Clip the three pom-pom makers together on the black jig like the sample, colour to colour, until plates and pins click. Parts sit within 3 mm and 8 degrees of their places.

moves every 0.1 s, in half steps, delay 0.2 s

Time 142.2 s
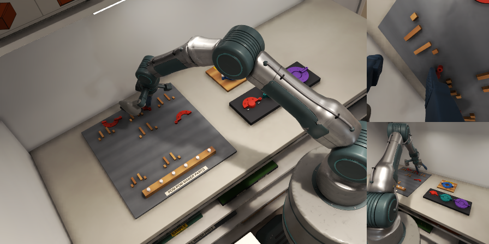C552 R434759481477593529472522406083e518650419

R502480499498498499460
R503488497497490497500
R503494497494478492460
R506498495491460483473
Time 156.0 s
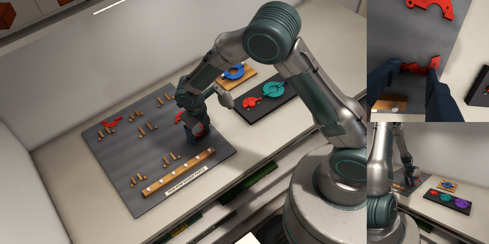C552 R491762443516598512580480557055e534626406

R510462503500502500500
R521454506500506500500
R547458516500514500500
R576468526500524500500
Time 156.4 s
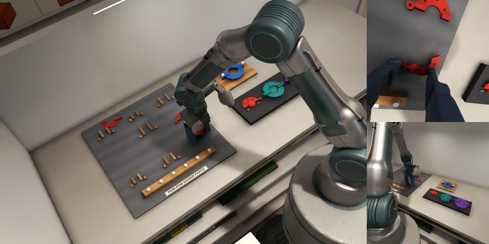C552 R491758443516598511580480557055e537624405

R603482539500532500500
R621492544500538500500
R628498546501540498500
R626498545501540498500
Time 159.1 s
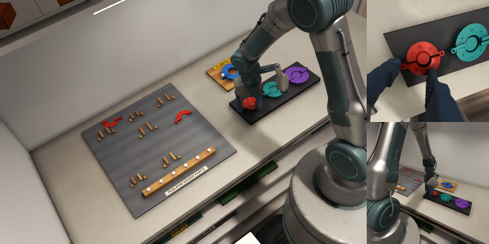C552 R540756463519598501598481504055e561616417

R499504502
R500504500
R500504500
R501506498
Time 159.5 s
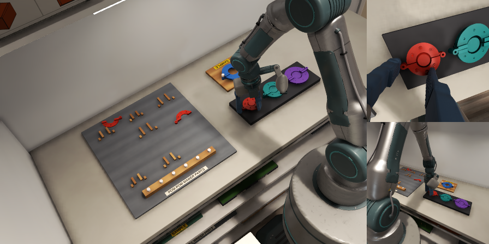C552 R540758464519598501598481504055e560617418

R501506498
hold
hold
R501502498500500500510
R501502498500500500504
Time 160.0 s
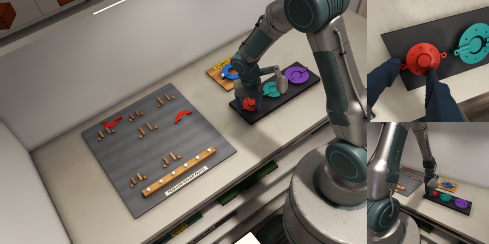C552 R540759464519598501598481504055e559618419

R501498498
R501488498
R496474499500502500500
R486460498499502502500
R463462498499506504500
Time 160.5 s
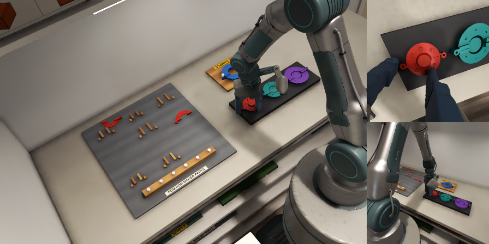C552 R540759464520598501598480504059e559618418

R432474499500512508500
R400486500499516512500
R379494500497520516500
R369498499499522518500
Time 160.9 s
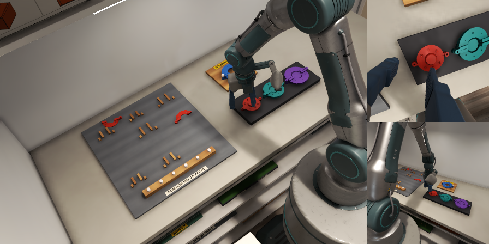C552 R532752464517599500599483499059e559616415

R365500498499522518500
R363498499499522518497
R362498501500522521500
R362498501502524521490
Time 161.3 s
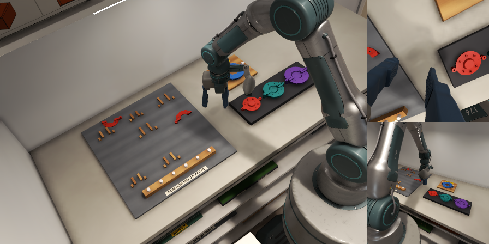C552 R505751464506600497599494485059e550621416

R363498499503524520500
R362498501503522520491
R364498502505522520500
R363498504505522520493
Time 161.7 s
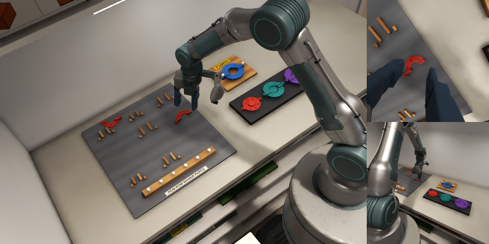C552 R476751464493600498595506468049e539628417

R363498504505522520500
R363498504507522519497
R363496504507524519500
R363496504509524519500
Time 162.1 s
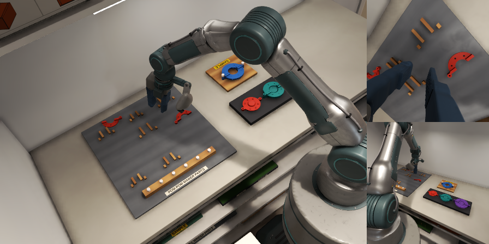C552 R447751464480598503587519454033e527637417

R365498504509522519500
R374498505509520517500
R384500506508520517500
R409506505506516514500
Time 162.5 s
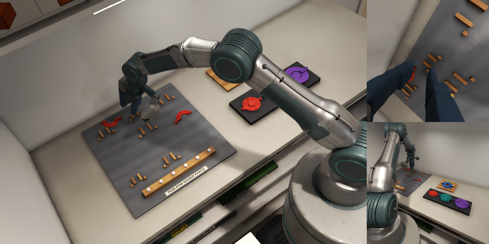C552 R419751465470595512575531442030e515651415

R443514502505510510500
R472518502
R491516502503502503500
R499512502
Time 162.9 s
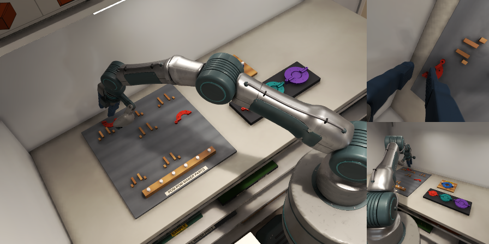C552 R399753465465591520566539435030e505667413

hold
hold
hold
R504498499
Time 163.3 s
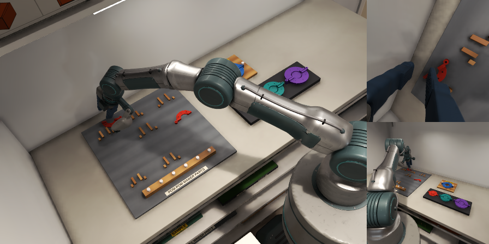C552 R397756466464591521565541435030e504670413

hold
R505502506
R505506510
R505510512
R505508512
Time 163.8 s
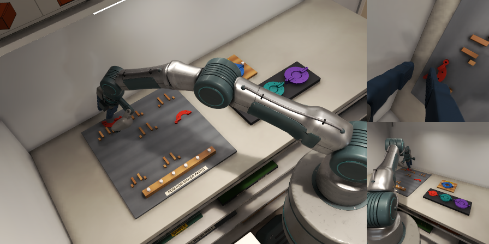C552 R397756466464591521565541436030e504670414

R504508507
R503510503
R504510499
R504508499
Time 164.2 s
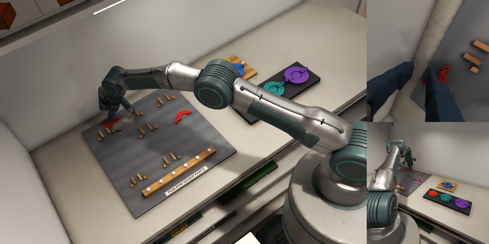C552 R398759468464591521565541435030e504673415

R507502498
R509498496
R514498494
R519498493
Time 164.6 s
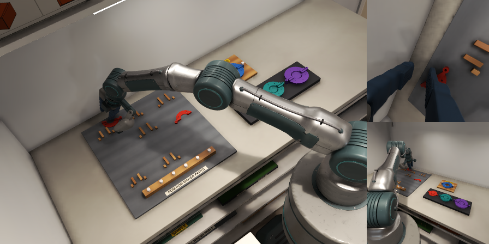C552 R398761468464591521565541435030e504673415

R523498492
R523498492
R524498490
R524498488
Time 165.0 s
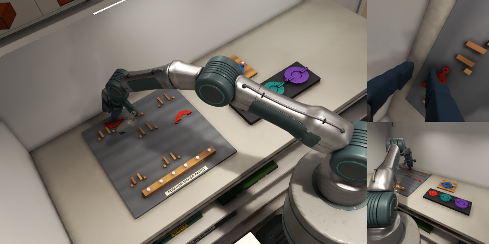C552 R401761467464591521565541436030e505669414

R525500486
R525500486
R521500485
R518500487
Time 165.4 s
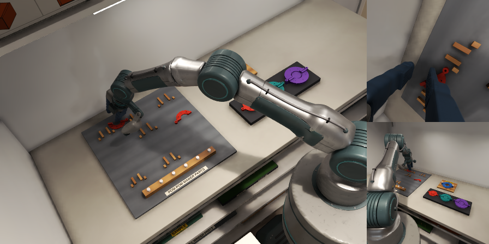C552 R405761465464591521564541436030e507663413

R513500491
hold
hold
hold
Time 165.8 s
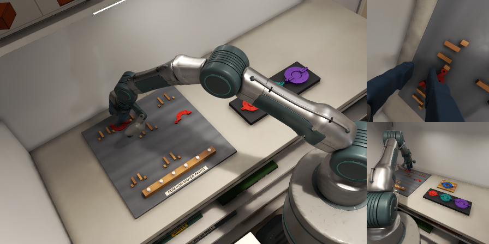C552 R408760463463591522564541436030e509659412

R502494501
R499488504498502499500
R498486506496514501500
R501490502493526504500
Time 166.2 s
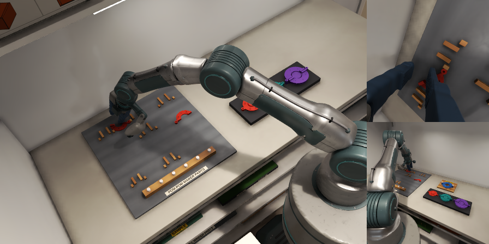C552 R408760463464591521565541435030e509659412

R504494501491532504500
R504494501491534504500
R504494501490534505500
R504496499490534505500
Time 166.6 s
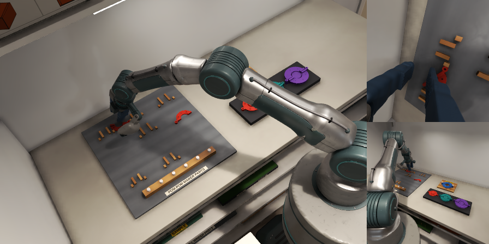C552 R408759464466591523550538422030e508660412

R504494501490534505500
R504498501492532506500
R504502501494520505500
R504506499
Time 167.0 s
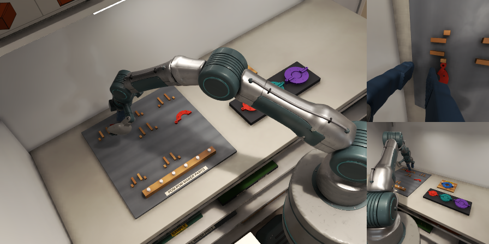C552 R408759464469592524528533410030e508660412

R502506499
R502506499
R503502497
R504498493
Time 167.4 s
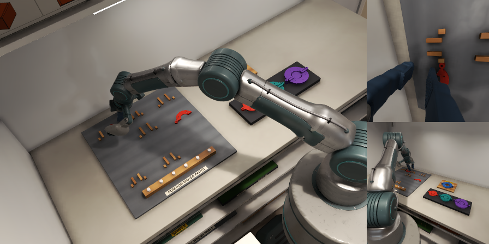C552 R408761464469592524522532408030e507661412

R507496490
R508498486
R509498484
R509498482
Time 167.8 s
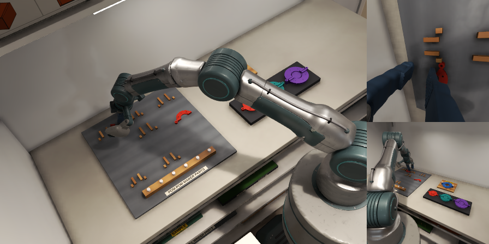C552 R409761463469592524522532408030e507661411

R511498482
R513498483
R515498484
R515498486
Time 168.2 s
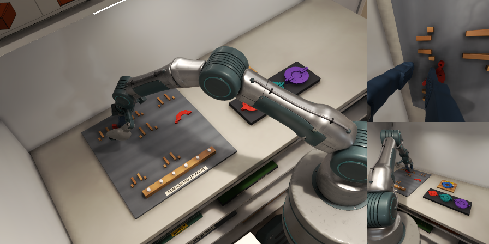C552 R410761459469592524522532408030e508658410

R509498490
R506498495
hold
hold
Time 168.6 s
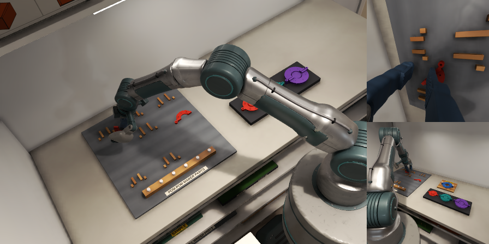C552 R412761457469592524522532408030e509655408

R506498493
R508498486
R515498477
R516498473
R515498469
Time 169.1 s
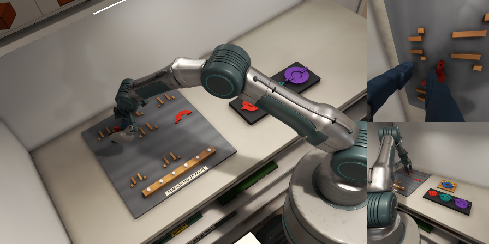C552 R413761456469592524522532408030e509654408

R513498468
R510498465
R506498464
R506498464
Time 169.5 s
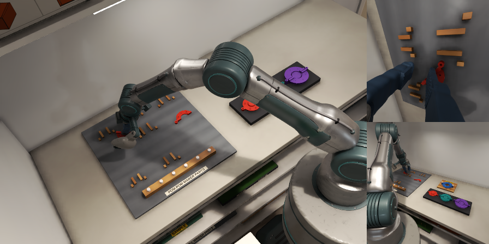C552 R415761450469592524522532408030e511650405

R506498464
R506498466
R505498468
R505498474
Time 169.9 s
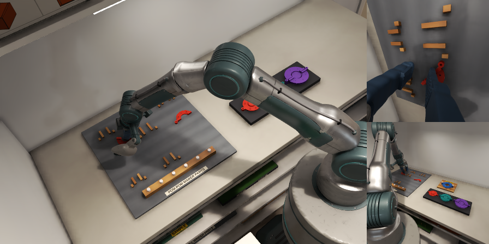C552 R416761442469592524522532408030e511648401

R505498483
R504494495
R501490502
R501482504
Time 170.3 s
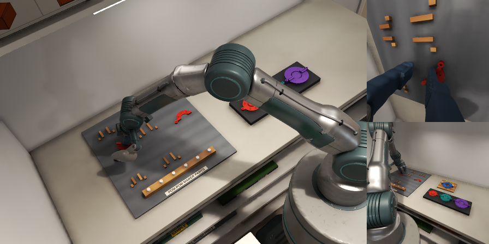C552 R417761437469592524522532408030e511646398

R501474502
R502470501
R502474501
R502482501
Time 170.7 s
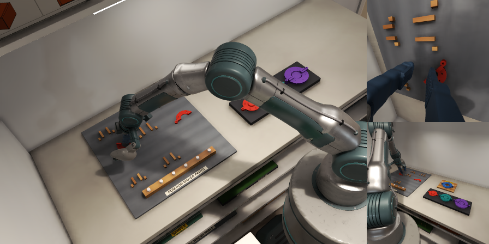C552 R417758437469592524522532408030e512645398

hold
hold
hold
hold
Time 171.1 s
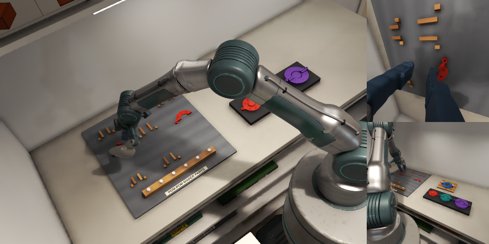C552 R417755438469592524522532408030e513643398

hold
R504496499
R506496500
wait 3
R502490501
R502482501
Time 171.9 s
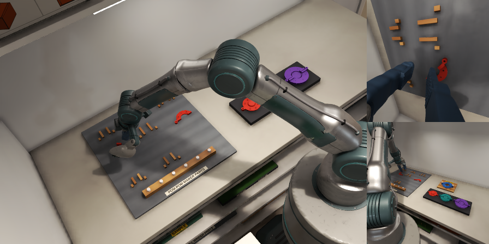C552 R417755438469592524522532408030e513643398

R502480499
R503486497499496498500
R506492493495484494500
R507496490489470488504
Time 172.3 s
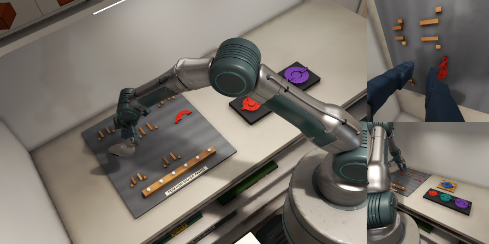C552 R417752438469592524522532408030e514642398

R511496484485454479500
R514498479481440472534
R516498473482430468500
R519498477485428464523
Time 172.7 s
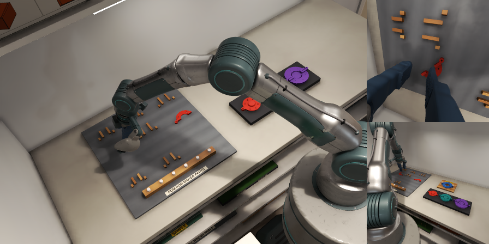C552 R418752435476597510548521415038e514643400

R521500479490432464500
R520502483495438467500
R516510488499454475500
R510518493501470484500
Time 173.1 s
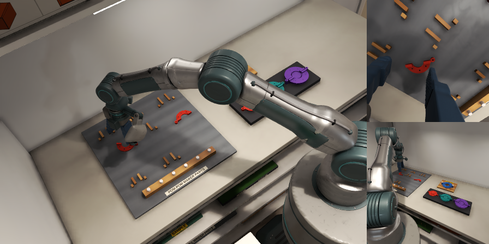C552 R422753431501600494586496448071e507655404

R507522496500486492500
R504518499
hold
hold
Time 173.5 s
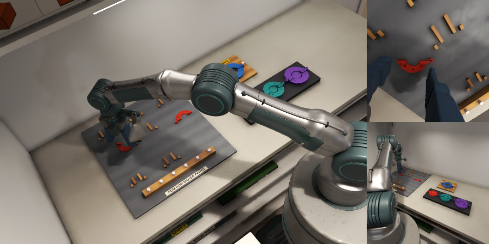C552 R423757429513599495593487466071e502665403

R502496499
hold
R502500499
R504508501500498500500
R504518501
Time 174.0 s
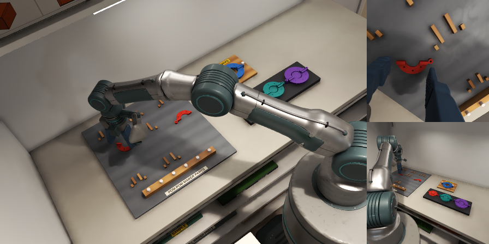C552 R423758429512599495593487465071e502666403

R504520501
R502518499
R502512501
R502508501
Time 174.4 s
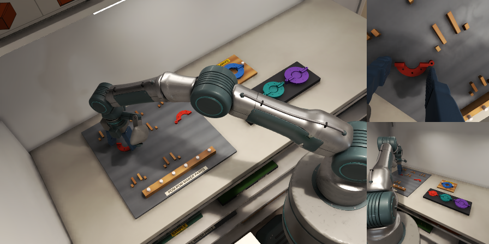C552 R423761430513599495593486466071e501668404

R502502501
R502502499
hold
R502502499
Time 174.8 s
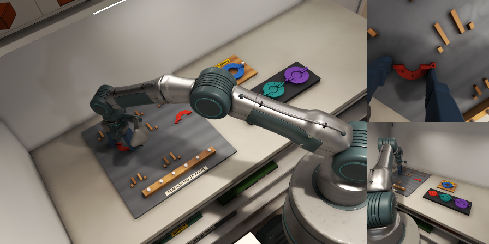C552 R423763430512599495593487466071e501669404

hold
R502502499501500498491
hold
hold
hold
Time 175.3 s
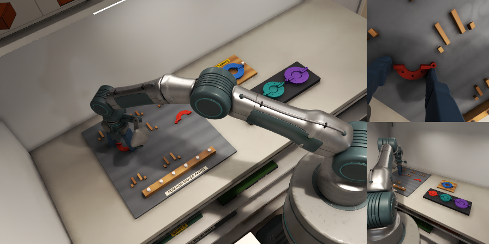C552 R423763430512599496593488466071e501669404

hold
hold
R507502498497500497495
hold
